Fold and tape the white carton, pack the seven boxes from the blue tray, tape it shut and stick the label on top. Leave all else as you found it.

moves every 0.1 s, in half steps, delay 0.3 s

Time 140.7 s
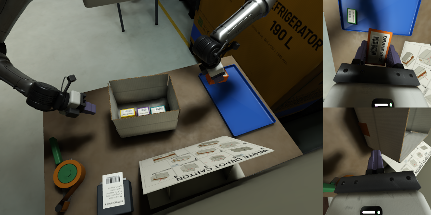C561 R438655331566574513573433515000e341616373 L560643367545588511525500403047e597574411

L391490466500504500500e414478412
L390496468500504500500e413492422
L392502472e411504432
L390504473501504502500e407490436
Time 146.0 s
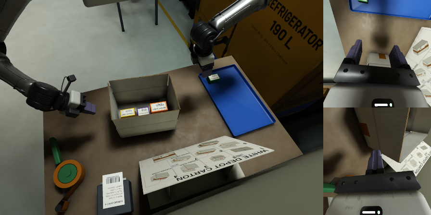C561 R438655331566574513573433515000e341616373 L552648380521598505524499403070e603572423

L566556560496498514500
L560568552496498514500
L550582542498496513500
L533594528498498510500
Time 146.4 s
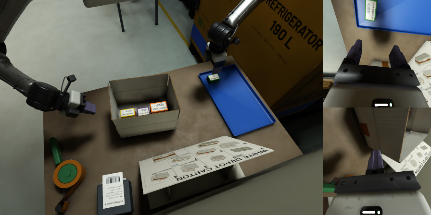C561 R438655331566574513573433515000e341616373 L566658394510599503527500404070e609574447

L517596516498498505500
L506562506
L501522502
hold
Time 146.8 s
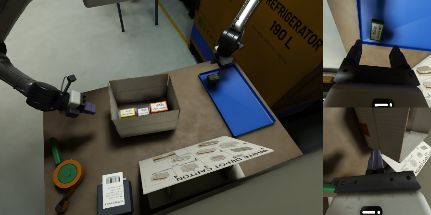C561 R438655331566574513573433515000e341616373 L577675403501600501528500404070e609577457

hold
hold
hold
L500532500e497510477
